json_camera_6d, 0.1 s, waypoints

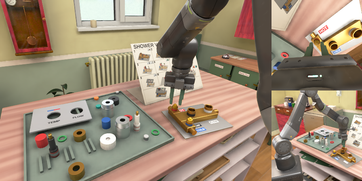R 168 45 689, -3 89 45, 98 12 -17, 26. Base. Camera 418, 3 -89 -45
{"arm": {"position": [0.168, 0.045, 0.689], "rotation": [0.204, -0.436, 0.876, 0.978, 0.118, -0.170], "gripper": 0.026}, "base": [0.000, 0.000, 0.000]}

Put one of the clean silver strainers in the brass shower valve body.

{"arm": {"position": [0.118, -0.004, 0.680], "rotation": [0.068, -0.447, 0.892, 0.997, 0.057, -0.048], "gripper": 0.026}, "base": [0.000, 0.000, 0.001]}
